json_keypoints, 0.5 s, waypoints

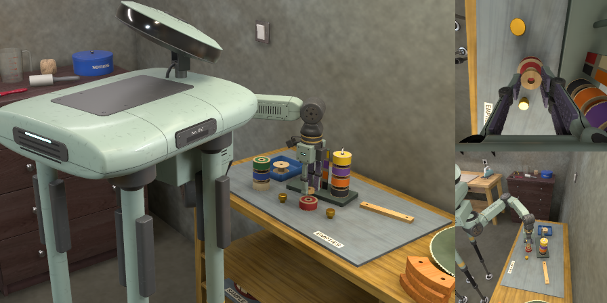R 640 -74 82, 0 0 -100, 100 -3 0, 33. Base. Camera -832 -916 866, 73 58 -37, 62 -79 0
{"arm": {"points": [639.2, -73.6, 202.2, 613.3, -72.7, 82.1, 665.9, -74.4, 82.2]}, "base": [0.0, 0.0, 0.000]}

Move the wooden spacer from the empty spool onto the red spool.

{"arm": {"points": [639.1, -73.6, 184.1, 615.5, -72.8, 64.1, 663.4, -74.3, 64.2]}, "base": [0.2, -0.1, 0.000]}
